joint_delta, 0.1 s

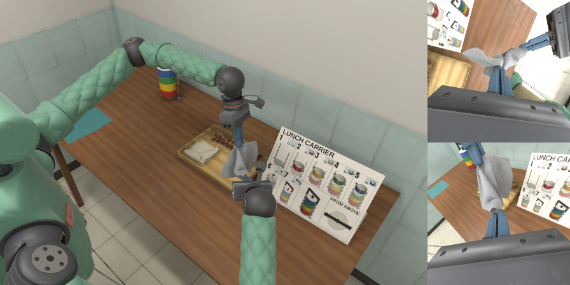R joints 55 59 -43 126 94 -55 -8, 685 -156 1113, 33 79 -52, 92 -40 -3, 2. L joints 102 31 -85 105 109 -78 16, 716 -50 1177, 0 -36 -93, -85 -49 19, 2. Torso joints 639. Base. Camera 277 -745 1931, 33 66 -68, 89 -45 -1

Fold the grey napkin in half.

R500499500501499500502502 L500501500500500500500502 B500500500
